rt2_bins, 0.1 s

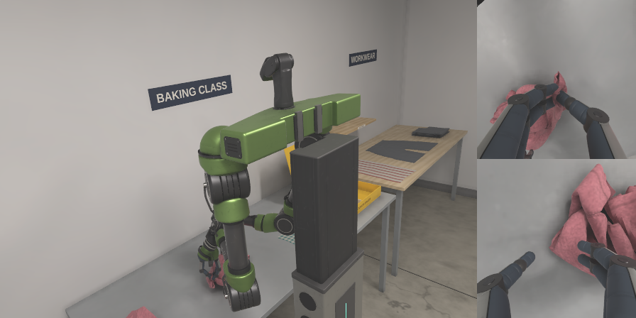R 580 -82 71, 0 0 -100, -93 36 0, 65, tips 0 -42 145, 12 40 146, -12 40 147. L 389 128 122, 0 0 -100, 59 81 0, 0, tips 0 7 145, 12 -6 147, -12 -5 147. Base. Camera -598 764 1040, 71 -62 -32, -68 -72 -10

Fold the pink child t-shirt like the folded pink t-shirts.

0 128 125 135 128 128 128 113 128 128 128 128 128 128 128 128 128 128 128 128 128 128 128 255 128 128 128 128 128 128 128 128 128 128 128 128
